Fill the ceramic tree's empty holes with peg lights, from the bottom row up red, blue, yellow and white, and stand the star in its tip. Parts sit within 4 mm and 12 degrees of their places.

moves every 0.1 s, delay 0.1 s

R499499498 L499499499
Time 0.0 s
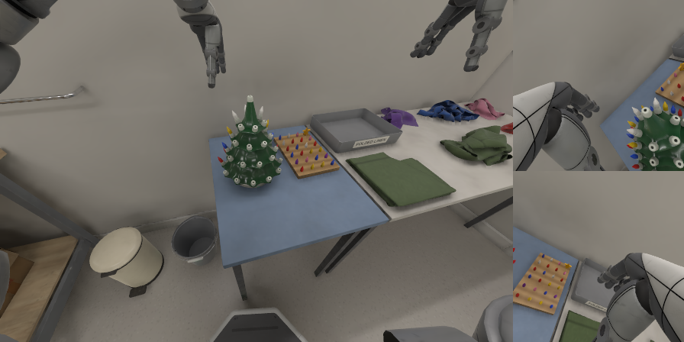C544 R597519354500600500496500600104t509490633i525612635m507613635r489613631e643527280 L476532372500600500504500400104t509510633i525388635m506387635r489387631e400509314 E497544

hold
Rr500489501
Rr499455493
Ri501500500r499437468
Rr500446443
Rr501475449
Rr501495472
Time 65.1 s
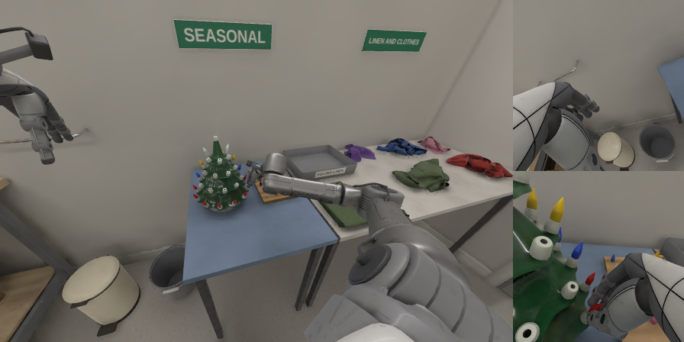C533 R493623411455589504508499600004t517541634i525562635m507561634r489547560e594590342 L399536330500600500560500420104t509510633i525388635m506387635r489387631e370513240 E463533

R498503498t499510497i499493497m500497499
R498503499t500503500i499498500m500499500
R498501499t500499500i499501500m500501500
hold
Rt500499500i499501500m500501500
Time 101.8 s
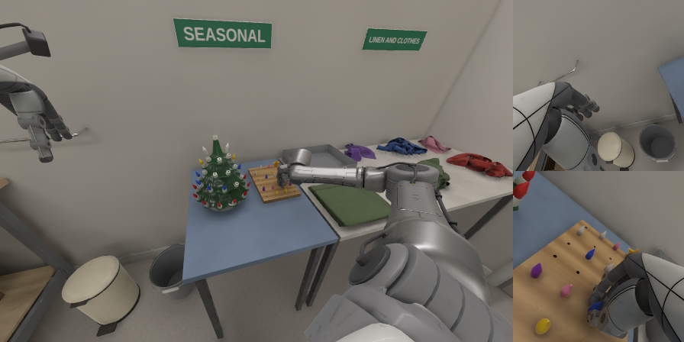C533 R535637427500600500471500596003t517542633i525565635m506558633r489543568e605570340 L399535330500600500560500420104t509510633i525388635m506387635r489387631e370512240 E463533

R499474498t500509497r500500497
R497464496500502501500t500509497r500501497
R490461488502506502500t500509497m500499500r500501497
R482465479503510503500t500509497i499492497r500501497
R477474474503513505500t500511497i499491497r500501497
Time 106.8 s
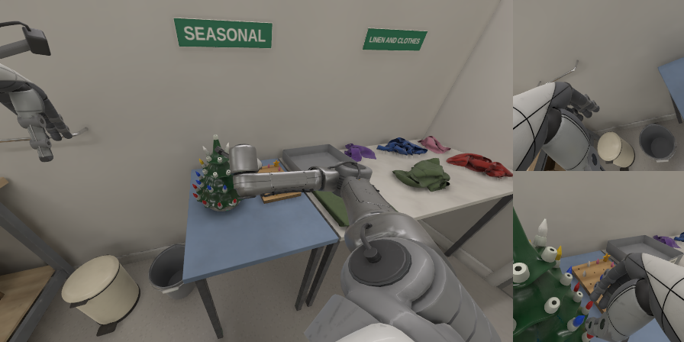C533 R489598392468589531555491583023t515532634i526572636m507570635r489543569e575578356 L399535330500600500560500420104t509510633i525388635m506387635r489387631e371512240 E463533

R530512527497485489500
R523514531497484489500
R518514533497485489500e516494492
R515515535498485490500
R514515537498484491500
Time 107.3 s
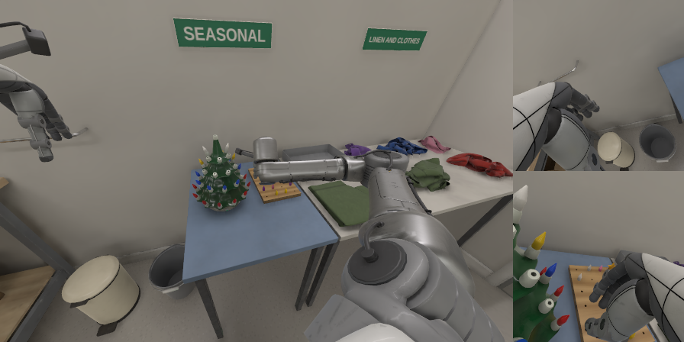C533 R503605408481597518527488595022t515532634i525570636m507570635r489543571e591566351 L399535330500600500560500420104t509510633i525388635m506387635r489387631e370512240 E463533

R514515538497484491500
R515515539497483492500
R514515541497483492500
R513515543497483493500
R512516543497483494500
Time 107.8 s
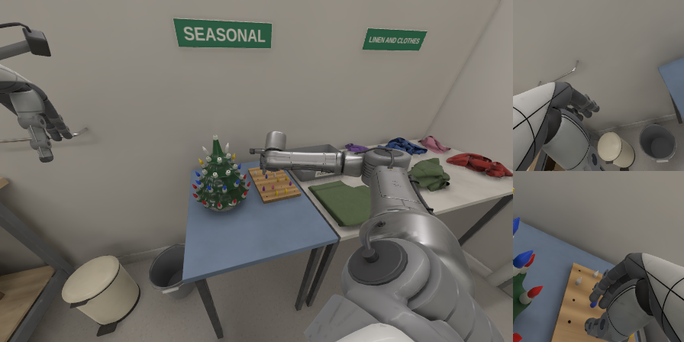C533 R511614430493600506495494600022t515532634i525570636m507570635r489543571e592564351 L399535330500600500560500420104t509510633i525388635m506387635r489387631e370512240 E463533

R511519540497484495500
R509520535498487496500
R506518521499492498500
R502514508500496499500
R501508501
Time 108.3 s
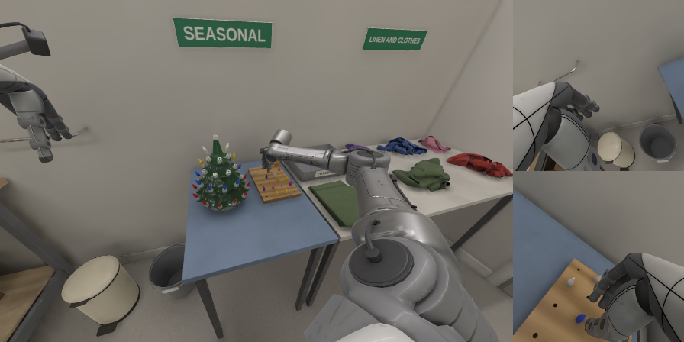C533 R516625447500600499472501596022t515532634i525570636m507570635r489543571e583567355 L399535330500600500560500420104t509510633i525388635m506387635r489387631e370512239 E463533

hold
hold
R499499499
R499500499
R500504499
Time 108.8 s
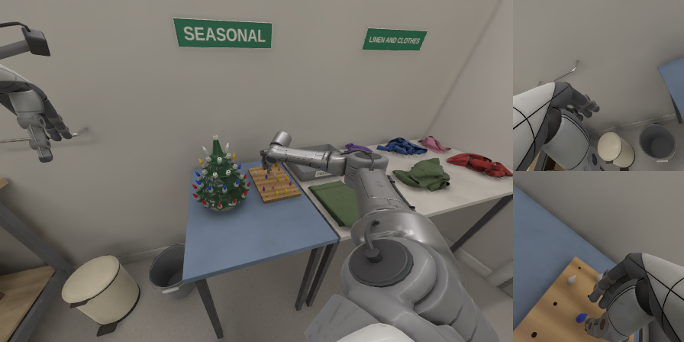C533 R516626447500600500471500596022t515532634i525570636m507570635r489543571e582569355 L399535330500600500560500420104t509510633i525388635m506387635r489387631e370512240 E463533

R500510498t500502500i500498500m500499500
R500516498t501505500i500495500m500496500
R500518499i500495500e494509501
R499516499501500500500t501505500i500494500m500496500e494508501
R499511499t501504500i500494500m500496500
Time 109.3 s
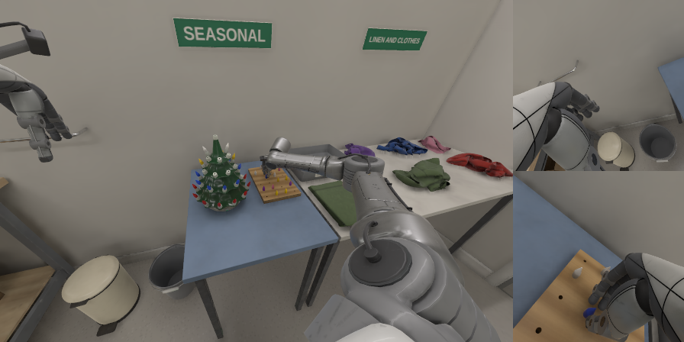C533 R516635447500600500471500596013t516537634i526565636m507566635r489543571e581573355 L399535330500600500560500420104t509510633i525388635m506387635r489387631e370512239 E463533

R500506498t501504500i500496500m500496500
Rt500501500i500499500m500498500
Rt500504498i499497498m500499499
Rt500507498i499496498m500499499r500500497
Rt500507498
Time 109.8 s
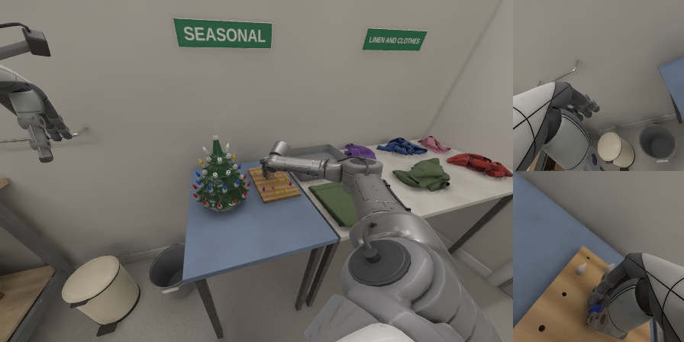C533 R516637447500600500471500596007t517539634i526562635m507563635r489543571e581574355 L399535330500600500560500420104t509510633i525388635m506387635r489387631e370512240 E463533

R500497499t500507498i499495499m500498499r500500497
R500492499t500508498i499494499m500497499r500500497
R500484499t500510497i499493498m500496499r500500497
R500471497500501500500t500510497r500500497
R498461494500501501500t500511496i499492497m500496498r500501497
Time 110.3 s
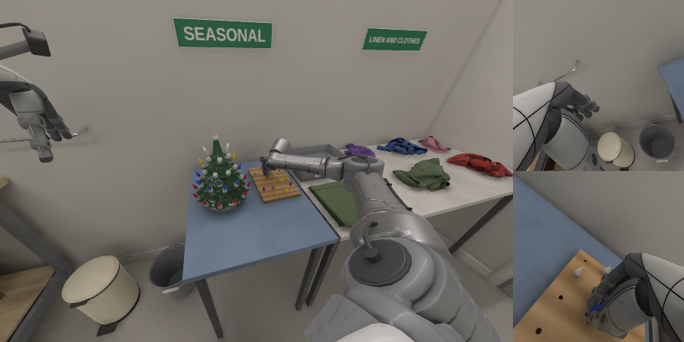C533 R516633447500600500471500596005t517541634i526561636m507562634r489543566e581572355 L399535330500600500560500420104t509510633i525388635m506387635r489387631e370512239 E463533

R493459483500504505500t500511496r500501497
R489462471501508509500t500511497r500501497
R486468463501510511500t500511497r500501498
R483473459500511513500t501513496i497492497m499495498r500501498e519490490
R481475459499512514500t501514495i497491497r500501499e516490491
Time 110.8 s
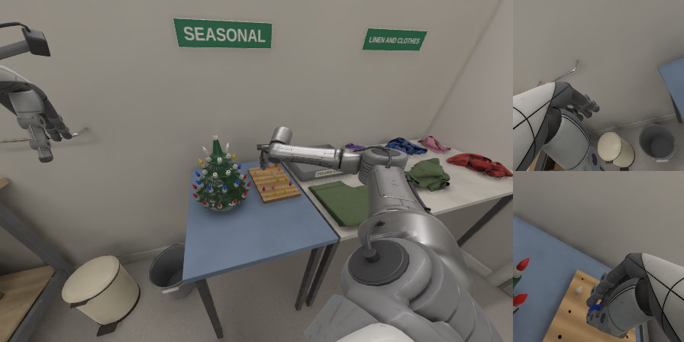C533 R510613435486599503484495599004t517541634i527561635m507561634r489545561e590564352 L399535330500600500560500420104t509510633i525388635m506387635r489387631e370512240 E463533

R480475460498512515500t501513495r500502499e513494492
R479476461497511515500t501512496i498491497m500496499
R477477463497510514500t500511496i498491497m500497499
R475484468497509512500t500510497
R474492475498507509500t500509497i498493498
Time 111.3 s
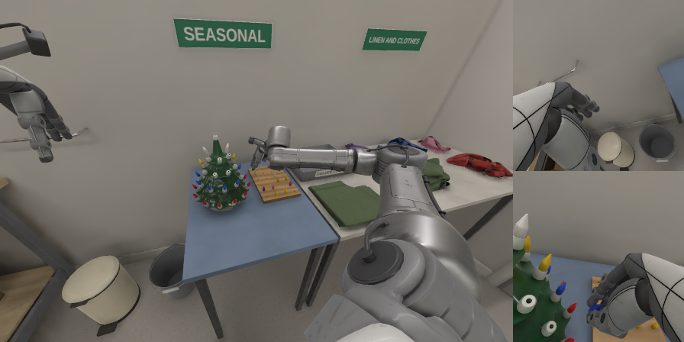C533 R498600415461592506507496600004t517541634i526561636m506561634r489547560e597560347 L399535330500600500560500420104t509510633i525388635m506387635r489387631e370512240 E463533

R479501485498504506500t500508497m500498499
R487507493t500508498i499494498
R495506497t499505498i499495498m501500500
Rt499504499m501501500r500499501
Rt499504498i499496498r500499502
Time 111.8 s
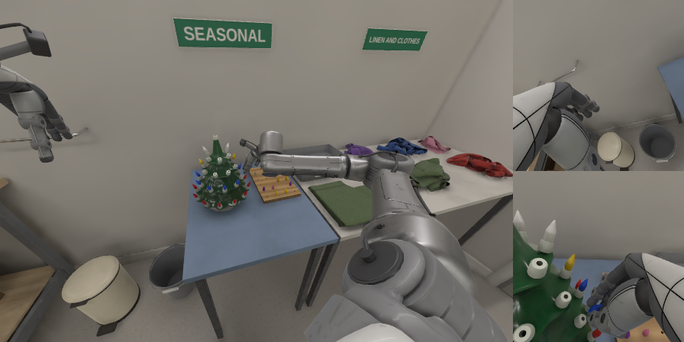C533 R490602409455589507512499599005t517540634i526561636m507561634r489547560e594566349 L399535330500600500560500420104t509510633i525388635m506387635r489387631e370512240 E463533

Rt499505499r500499503
R499499499t500508497i499494498m500498499r500499501
R497501499t500510497i498493498m500497499r500500499
R496503498t500511497
R496505498t500510497i498492497m500496499
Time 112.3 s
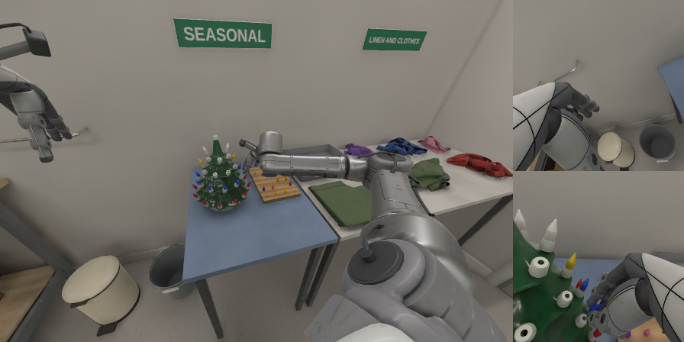C533 R489602409455589506512499599004t517541634i526561636m507561634r489546562e593567350 L399535330500600500560500420104t509510633i525388635m506387635r489387631e370512240 E463533

R496506498t500510497r500501499
R497505498t499508497i498493498m500497499
R498504498t499507498i498494498m499498499
R499502499t499506498i499495498m500499499
R499500499t499505498i499495498
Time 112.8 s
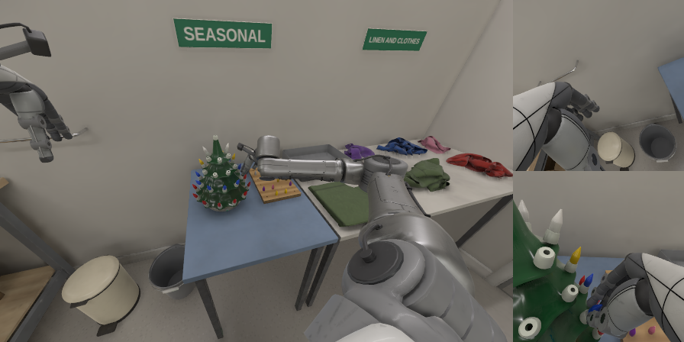C533 R487606409455589506512499599004t517540634i526561636m507561634r489547560e592570350 L399535330500600500560500420104t509510633i525388635m506387635r489387631e370512240 E463533

Rt499505498r500499501
Rt499507498m500499500
R500499499t500511497i498493498m500497499
R499501499t500511497
R498503498t500508498i499494498m500498499r500500499
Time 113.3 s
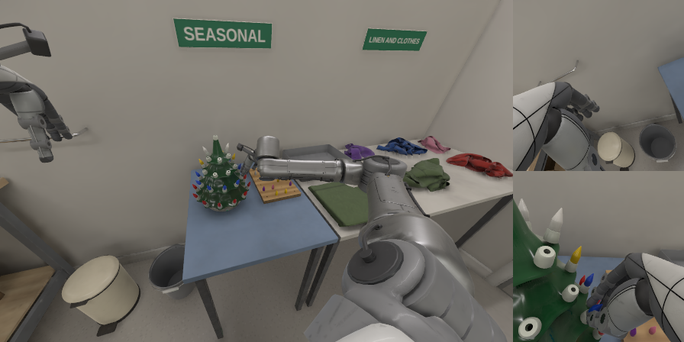C533 R487606409455589506512499599004t517541634i526561636m507561634r489546561e591570350 L399535330500600500560500420104t509510633i525388635m506387635r489387631e370512240 E463533

R498503498t500502499i500498499m500499500r500500499
Rt500499500i500500499m500501500r500500501
R499500499t500499500i500501500r500500501
Rt500499500m500501500
Rt500499500i500501500m500502500
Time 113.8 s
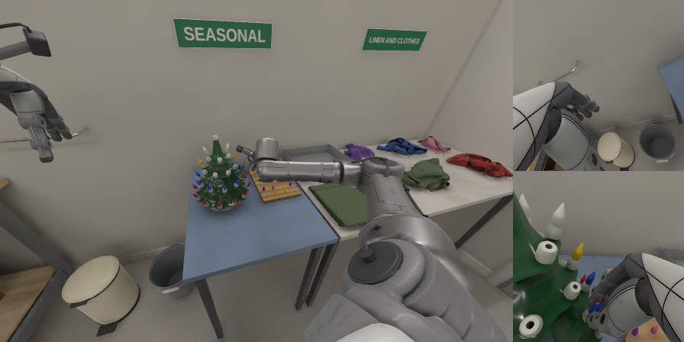C533 R487607409455589506512499599007t517539634i527562636m507562634r489546562e591571350 L399535330500600500560500420104t509510633i525388635m506387635r489387631e370512240 E463533

R500498498t499497500i499503500m500504500
R503493498t499492499i500509499m500509500r500499502
R506487499500500499500t499493500i499508500m500508501r500499505
R513477500i500505500m500504501r500498507e507479499
R520473503500498498500r500499506
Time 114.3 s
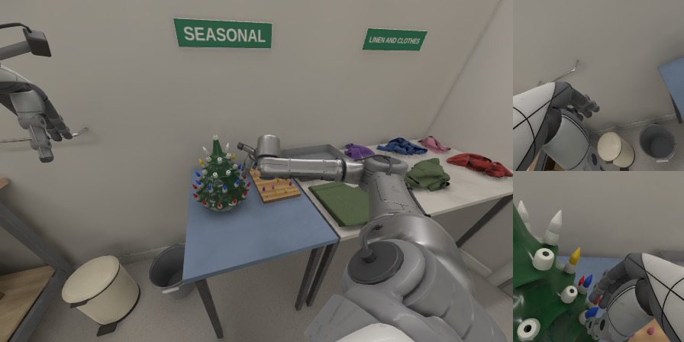C533 R489604409456589506512499599023t516532634i526570635m507571635r489545565e592569350 L399535330500600500560500420104t509510633i525388635m506387635r489387631e370512240 E463533

R529488511501495493500r500499504
R535507519502492489500r500500503
R537518524503490488500
R536522525502489487500r500500501
R535522526502489487500
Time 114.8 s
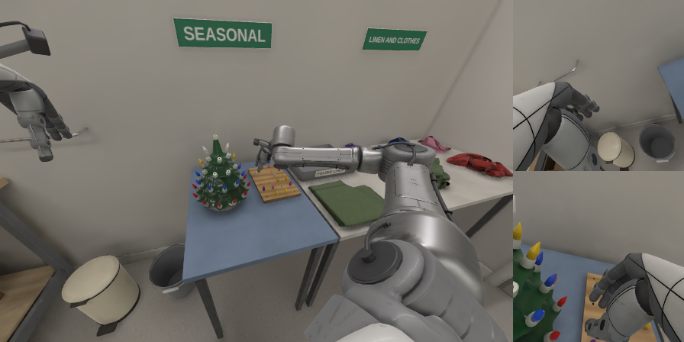C533 R507605419471595504498496600024t515531634i526570635m507570635r489544571e600558346 L399535330500600500560500420104t509510633i525388635m506387635r489387631e370512240 E463533

R534522526502490488500
R534522527501490487500
R533522528500490487500
R529523525500491489500
R523523520500492491500
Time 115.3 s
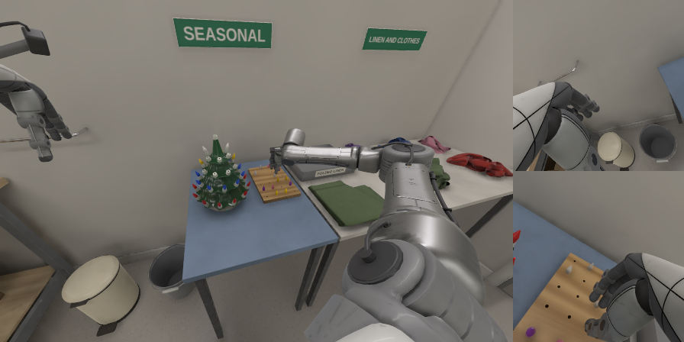C533 R526618434493600500477498597024t515531634i526570635m507570635r489544571e600558346 L399535330500600500560500420104t509510633i525388635m506387635r489387631e370512240 E463533

R514519512e492508505
R505514504501498498500
R501506499
hold
hold
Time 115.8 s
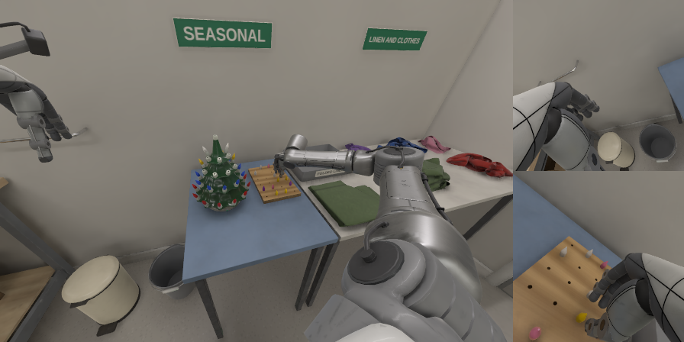C533 R532627439500600500471500596024t515531634i526570635m507570635r489544571e597561347 L399535330500600500560500420104t509510633i525388635m506387635r489387631e370512240 E463533

hold
R499504499
R499510499t500502500i500498500m500498500
R500516499t501505500i500495500m500495500
R500518498i500495500
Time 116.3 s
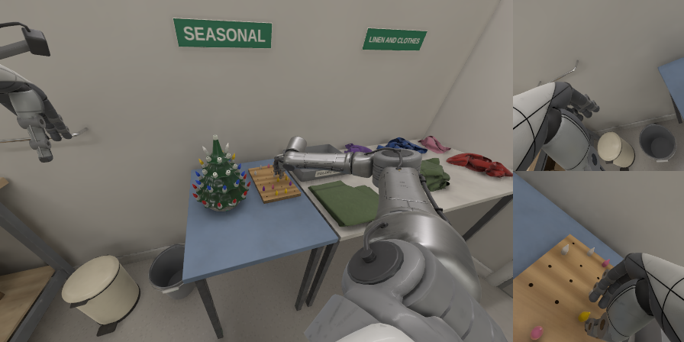C533 R532630439500600500471500596022t515532634i526570636m507569635r489544571e597563347 L399535330500600500560500420104t509510633i525388635m506387635r489387631e370512240 E463533

R500516498t501504500i500494500m500495500
R500512499t501504500i500494500m500495500
Rt501504500m500495500
R499501498t500500499i499499500m500499500
Rt500505498i499497498m500498498r500500499
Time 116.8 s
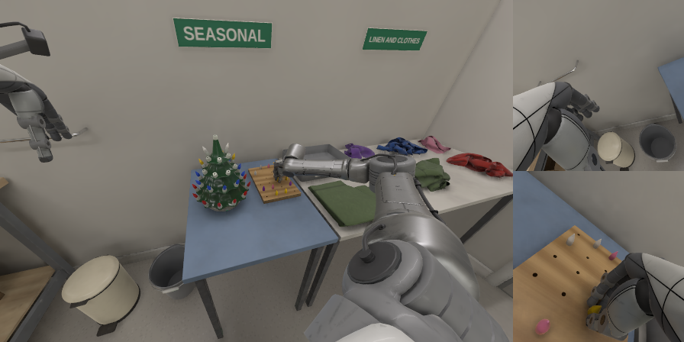C533 R532637439500600500471500596008t516538634i526562636m507561635r489544571e596568347 L399535330500600500560500420104t509510633i525388635m506387635r489387631e370512240 E463533

Rt501509497i499495498m499497498r500500497
Rt500507499i499496499m500498499
R500497499t500506499i499496499r500500497
R500492499t500507498i499494498m500498499r500500497
R500485498t500509497m500497499r500500497
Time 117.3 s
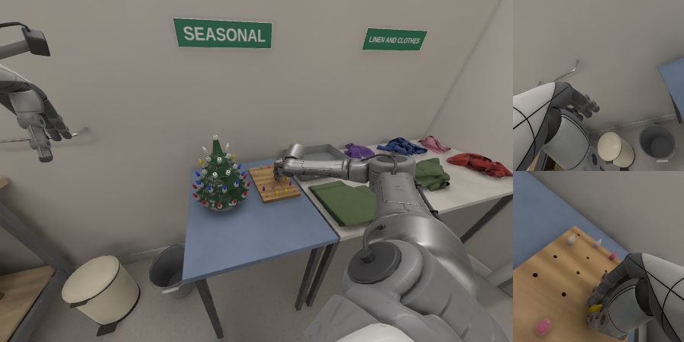C533 R531636439500600500471500596006t517540634i526562636m507561634r489544568e596568347 L399535330500600500560500420104t509510633i525388635m506387635r489387631e370512240 E463533

R499472496t500509497r500500497
R496462493t500509497i498493498m500496499r500501497
R489461482500498500500t500510497i498492497r500501497
R481467469500496500500t500510497m499496498r500501497
R476475461500494499500t500510497
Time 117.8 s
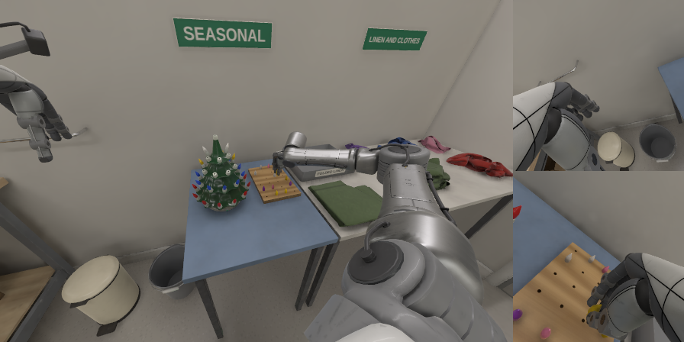C533 R528620434500600501469499595004t517540634i526561635m507559634r489545563e599559346 L399535330500600500560500420104t509510633i525388635m506387635r489387631e370512240 E463533

R474482458500494499500t500512496m500496498r500501498
R473484457500494500500t500514495i498491497m500496498e502489498 Le501501503
R472485456500493500500t500514495r500501499
R473484456500493499500t500515495i498490497m500495498
R472484456500493499500t500514495
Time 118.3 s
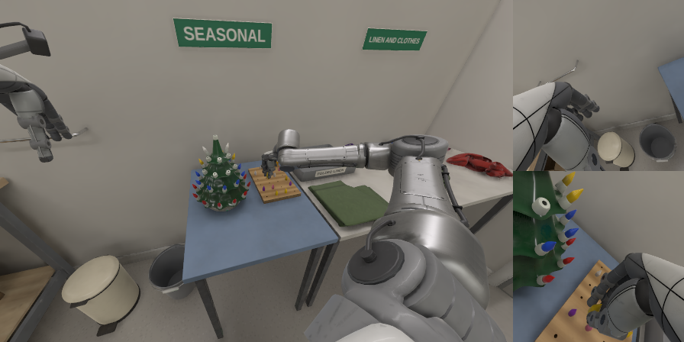C533 R514611411501600502458498591003t517541633i526561636m507559634r489546560e602552344 L399535330500600500560500420104t509510633i525388635m506387635r489387631e370512240 E463533

R472484456501493498500t500514495
R472484456501493498500t500513495
R471483458501493498500t499512496m499496498
R469482459502493497500t499511496i498491496
R466482461503493496500t499511497i498492497m500497499
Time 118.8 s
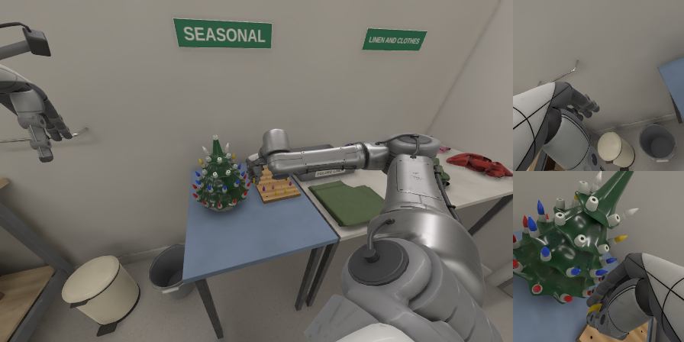C533 R498602389504600506447497585003t517540634i526561636m507558634r489546560e599552346 L399535330500600500560500420104t509510633i525388635m506387635r489387631e370512240 E463533

R462482465503492496500t499511497e463511523
R458482471503492495500t499512496i497491497m500497499e452510526
R455482477504493494500t499511496e443510526
R453482486505493494500t499509497i498493498m500498499e439506523
R451482495505492494500t499507497m500499499
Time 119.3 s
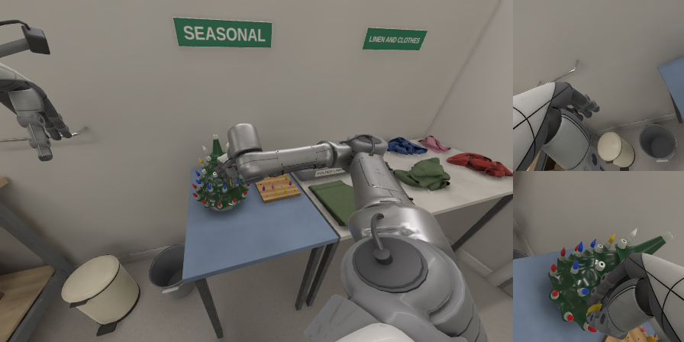C533 R476592374513598514436497576003t517540634i526561636m506558634r489546560e577557358 L399535330500600500560500420104t509510633i525388635m506387635r489387631e371512240 E463533

R452483506506493493500t498504499i499495498m500501500
R455483516506494493500t498504499r500500501
R459485525506494493500t498507498i498493497m500499500
R463488531506494494500t499511496i498492497m500497499
R470493531506495495500t499512496i498491497
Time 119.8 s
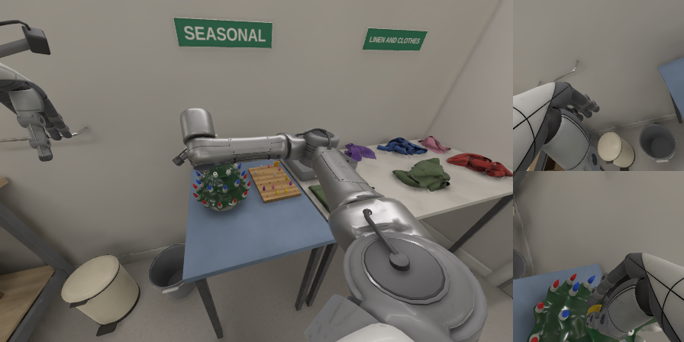C533 R452583383524593526426500568004t517539634i526561636m506559634r489546561e547555365 L399535330500600500560500420104t509510633i525388635m506387635r489387631e371512240 E463533

R478498528505496496500t499512496m500497499r500500499
R489505520503498498500t499512496
R498508512502499500500t498512497
R502507505t498509497i498492497m500498499
Rt498506498i499493498m500499500
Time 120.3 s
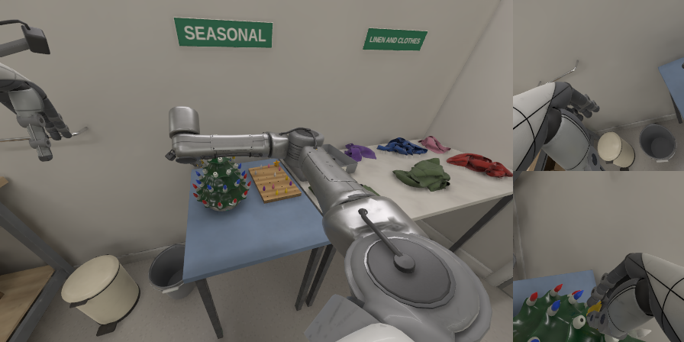C533 R444585394528590533423501564003t517540634i526561636m507558634r489546560e537555365 L399535330500600500560500420104t509510633i525388635m506387635r489387631e371512240 E463533

Rt497504498i499495498m500501500
Rt498504499i499496499r500500501
Rt498504499r500499502
Rt498506498i498495498
R501499500t498506498i498494498m500499500r500500501
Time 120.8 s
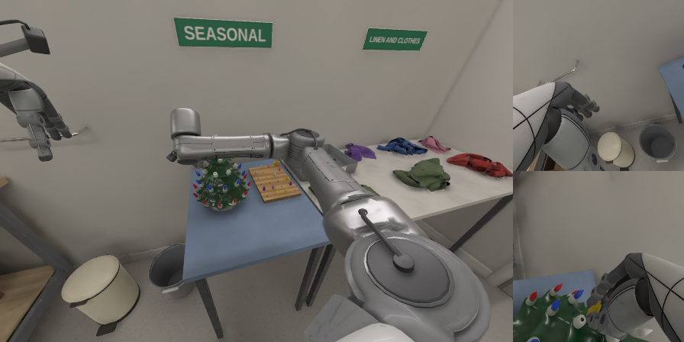C533 R444585394527590533423500564005t517539634i526561636m507559634r489546562e538555365 L399535330500600500560500420104t509510633i525388635m506387635r489387631e371512240 E463533

R502499500t498506498
Rt498507498i499493498e500497500
Rt498507498m500499500r500501499
Rt498507498
Rt498506498
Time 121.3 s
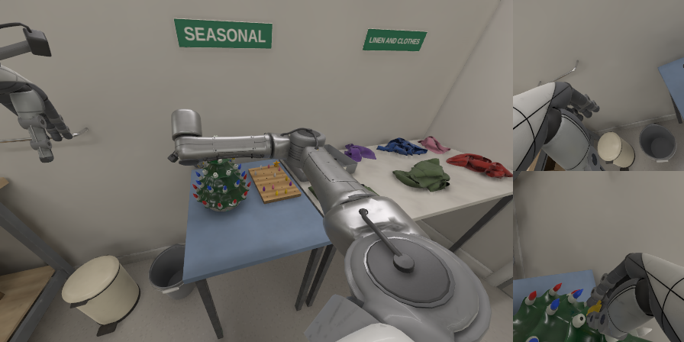C533 R444586395527590533423500564004t517539634i526561636m506559635r489546562e538555365 L399535330500600500560500420104t509510633i525388635m506387635r489387631e371512240 E463533

R500501499t498505499i499495499
R501503499499500500500t498504499m501500500r500499501
R502506500t498504499i499496498m500501500r500499502
R503507501t498504499r500499503
R503507501t499504499
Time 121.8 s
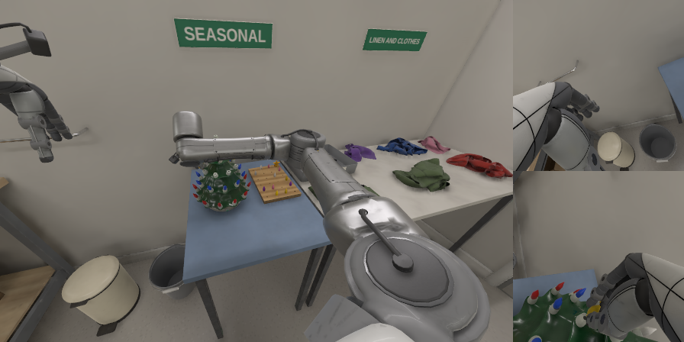C533 R445589395527591532423501564005t517539634i527561636m507559635r489546563e539556365 L399535330500600500560500420104t509510633i525388635m506387635r489387631e371512240 E463533

R503505501t499503499i499497499r500499502
R502503500t499504499i499496499
Rt499505499
Rt499505499i498495499m500499500
Rt499505499
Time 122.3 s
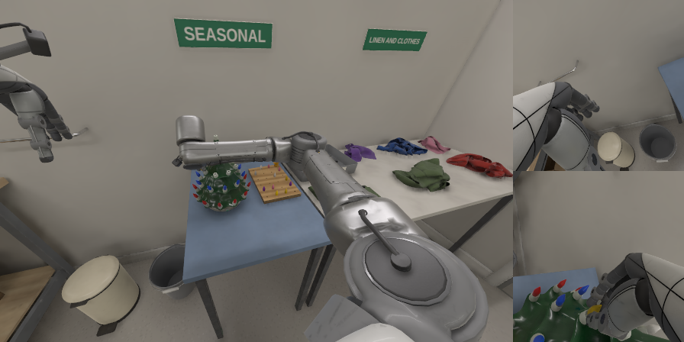C533 R446591396527591532423501564005t517539635i527561636m506559635r489545565e540557365 L399535330500600500560500420104t509510633i525388635m506387635r489387631e371512240 E463533

Rt499504499i499496499
R501500500t499503499m500501500
R502503500t499503499i499497499r500500501
R502504500t499501499i499499499
R502502500t500501500i499500500m500499500r500500499
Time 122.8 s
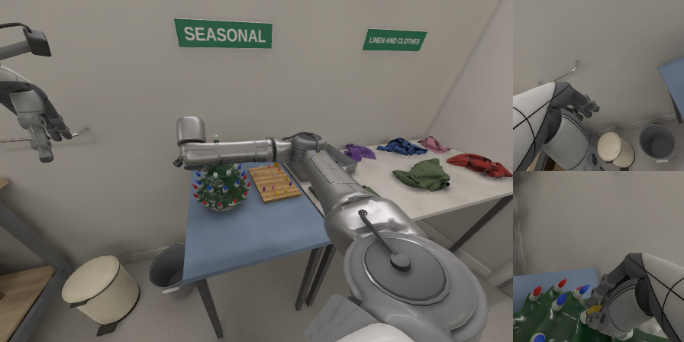C533 R446592396527591532423501564006t517538635i526561636m506560635r489545566e540558365 L399535330500600500560500420104t509510633i525388635m506387635r489387631e371512240 E463533

R501501500t500499500i500501500m500499500r500500499
Rm500501500
R501500499t500499500i500501500m500502500
Rt500499500i500502500m500502500
R500496498t499495500i500505500m500505500r500500501
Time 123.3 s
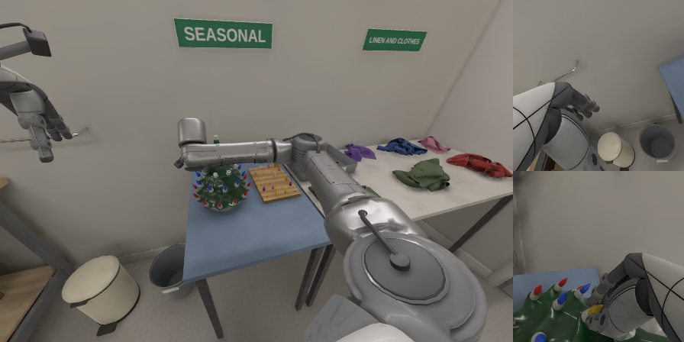C533 R446592396527591532423501564009t516537635i526562636m506561635r489545565e540558365 L399535330500600500560500420104t509510633i525388635m506387635r489387631e371512240 E463533

R497490496t499493499i500508499m500508500r500499503
R495481491499500501500t499495499m500508500r500499505
R494473485t500498500m500505501
R502477476498499501500i500501500r500500503
R517493467495497503500r500500502
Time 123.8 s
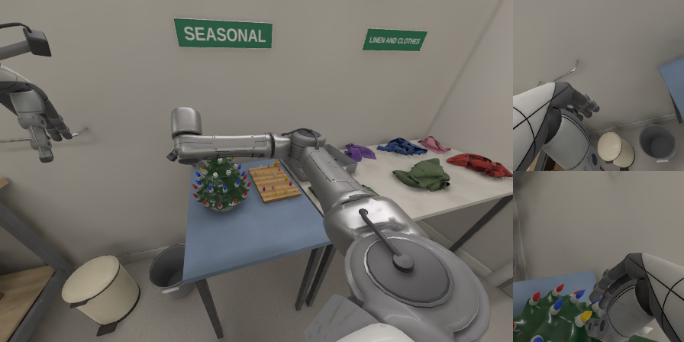C533 R444584391526591531423501564023t515531634i526571635m506569635r489544570e538555365 L399535330500600500560500420104t509510633i525388635m506387635r489387631e371512240 E463533

R530507464493495504500e535504500
R538514465492495504500
R542516472491495504500
R545518482491494504500
R548520491491494504500
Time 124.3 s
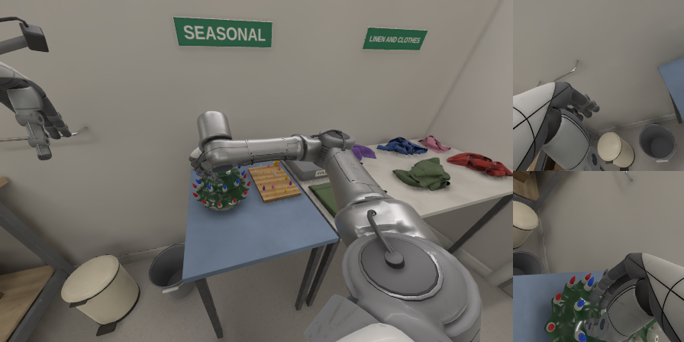C533 R462588374516596521417502556023t515531635i526570635m506570636r489544571e558556364 L399534330500600500560500420104t509510633i525388635m506387635r489387631e371512240 E463533

R550519498491494504500
R550519505492494504500
R550519510494494503500
R546519516495494503500e546477471
R542519523495494503500
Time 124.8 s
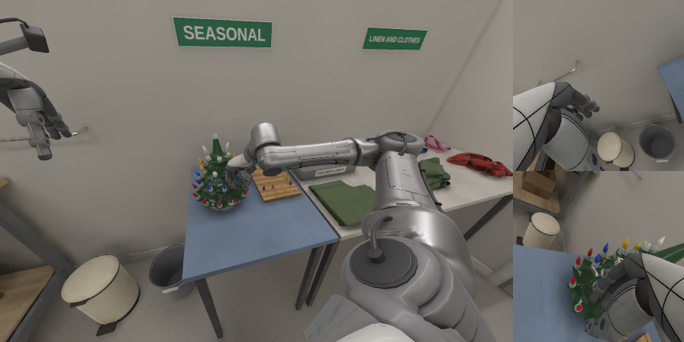C533 R488600376508599509411503545023t515531635i526570635m506570636r489544571e592552351 L399535330500600500560500420104t509510633i525388635m506387635r489387631e370512240 E463533

R540519529495494503500
R537519532496494502500
R535518533497494502500
R534518534498494502500
R534517535499494501500
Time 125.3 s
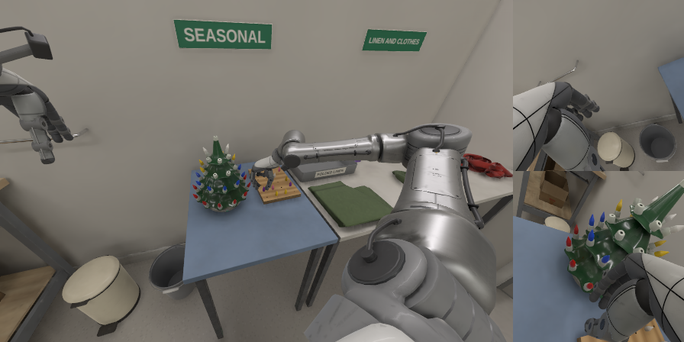C533 R509612393502600502406501534023t515531635i526570635m506570636r489544571e606544340 L399536330500600500560500420104t509510633i525388635m506387635r489387631e370513240 E463533

R533517534499494500500
R530518532499494500500
R526521528500495500500
R519519519500497500500
R510515509
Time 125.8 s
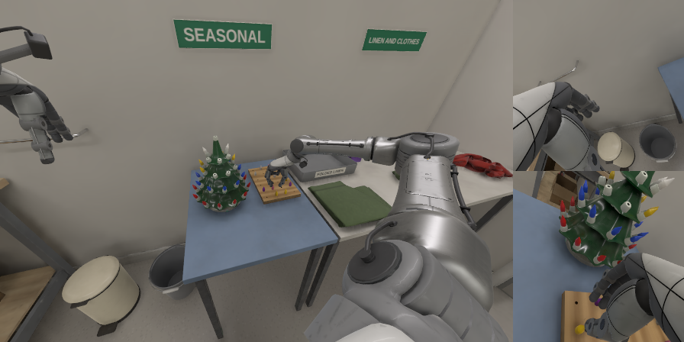C533 R525623411499600500403500524023t515531635i526570635m506570636r489544571e605550341 L399536330500600500560500420104t509510633i525388635m506387635r489387631e370513240 E463533

R504510502501499499500
hold
hold
hold
hold
hold
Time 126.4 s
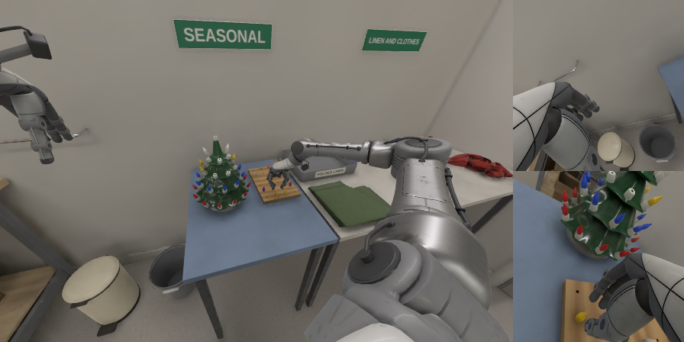C533 R527627413500600500403500523023t515531635i526570635m506570636r489544571e604553342 L399536330500600500560500420104t509510633i525388635m506387635r489387631e370513240 E463533

hold
R499498498
hold
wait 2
R500504499
R500510498t500503500i500498500m500498500
